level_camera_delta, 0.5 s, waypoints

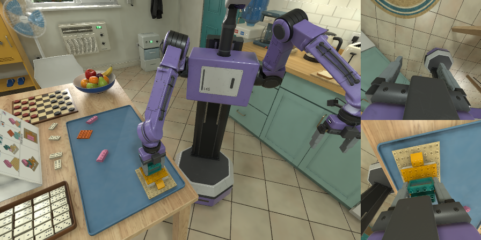R -91 649 493, 0 100 1, -85 0 -52, 63. L 558 480 477, 0 100 0, -98 0 18, 94. Base. Camera 720, 2 62 78, 100 -3 0

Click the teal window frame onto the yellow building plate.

R500501500499501501489 L500500500 B500500500
